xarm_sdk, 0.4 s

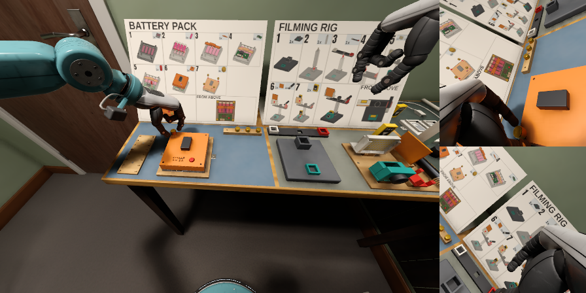R 478 -332 217, 0 0 -100, 100 0 0, 16, tips 15 25 125, 15 69 126, 6 43 74. L 586 74 51, 0 1 -100, -53 85 1, 12, tips 15 -28 125, 15 -67 125, 6 -43 72. Base. Head -9 49. Camera 250 -12 341, 65 -10 -75, -16 -99 0
right.set_servo_cartesian([478.0, -331.7, 217.0, 179.9, 0.2, 90.0])
right.set_gripper_position(146)
right.move_thumb(14.9, 24.8, 124.5)
right.move_index(15.3, 69.2, 125.6)
right.move_middle(6.3, 43.3, 74.1)
left.set_servo_cartesian([586.2, 74.5, 51.4, 179.5, 0.2, -147.7])
left.set_gripper_position(106)
left.move_thumb(14.9, -28.1, 124.8)
left.move_index(15.1, -66.7, 124.8)
left.move_middle(6.4, -43.3, 71.9)
base.move(0.0, 0.0, 0.0)
head.move(-8.9, 48.7)

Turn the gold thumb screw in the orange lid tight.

right.set_servo_cartesian([477.9, -331.7, 217.1, 179.9, 0.3, 90.0])
right.set_gripper_position(147)
right.move_thumb(14.9, 24.3, 124.5)
right.move_index(15.2, 69.1, 125.7)
right.move_middle(6.2, 43.6, 73.7)
left.set_servo_cartesian([585.7, 75.0, 52.3, 179.5, 0.2, -109.5])
left.set_gripper_position(99)
left.move_thumb(14.7, -28.2, 124.8)
left.move_index(15.1, -65.5, 125.0)
left.move_middle(6.4, -43.3, 73.9)
head.move(-9.0, 48.6)
